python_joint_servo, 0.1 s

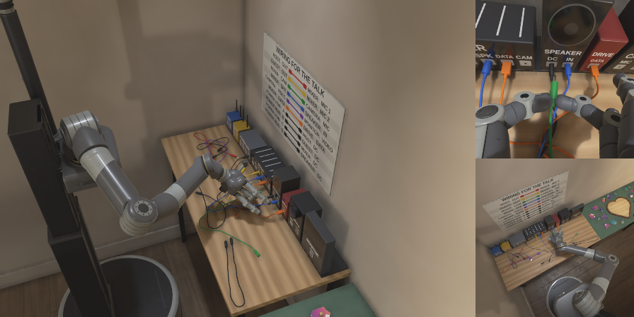R joints 77 110 70 116 38 -69 -9, 677 -127 86, 72 -12 -68, -7 -99 10, 4, tips 0 -16 159, 30 94 177, 0 11 161, -30 96 176. Torso joints 924. Base. Camera 155 -1349 1382, 26 72 -64, 94 -35 -1
arm.servo_j([1.340, 1.920, 1.224, 2.029, 0.669, -1.212, -0.153])
arm.gripper.move(0.004)
arm.move_thumb(0.000, -0.016, 0.159)
arm.move_index(0.030, 0.094, 0.177)
arm.move_middle(0.000, 0.011, 0.161)
arm.move_ring(-0.030, 0.096, 0.176)
torso.move(0.924)
base.move(0.000, 0.000, 0.000)

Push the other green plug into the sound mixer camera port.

arm.servo_j([1.227, 1.908, 1.189, 1.978, 0.629, -1.210, -0.049])
arm.gripper.move(0.000)
arm.move_thumb(0.000, -0.006, 0.152)
arm.move_index(0.030, 0.091, 0.178)
arm.move_middle(0.000, -0.003, 0.152)
arm.move_ring(-0.030, 0.091, 0.178)
